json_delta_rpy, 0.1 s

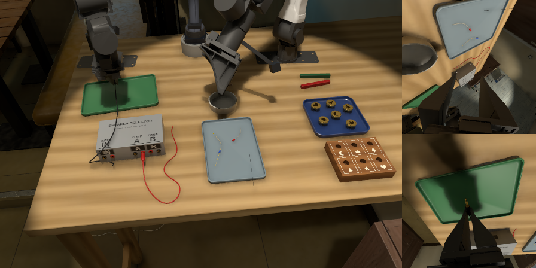R 239 -223 55, 13 0 -99, -20 98 -3, 8. L 354 84 107, 59 -50 -63, 73 -2 69, 52. Camera 982 73 620, -68 -5 -73, -3 100 -5

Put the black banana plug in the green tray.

{"right": {"position": {"x": 0.4, "y": 0.1, "z": -8.0}, "rotation": {"roll": -0.2, "pitch": 0.5, "yaw": 0.1}, "grip": 0.05}}
